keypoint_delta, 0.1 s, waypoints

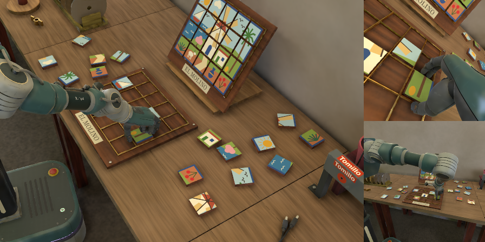R -122 998 937, 0 100 1, 85 0 53, 62, tips 15 8 125, 24 85 126, 7 85 125, -10 43 56, -22 41 51. Base. Camera 1848, 0 71 71, 100 -1 0

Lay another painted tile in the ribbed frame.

R482471516492501496511500507t500494500i500506500m500506500r500498507l501498506
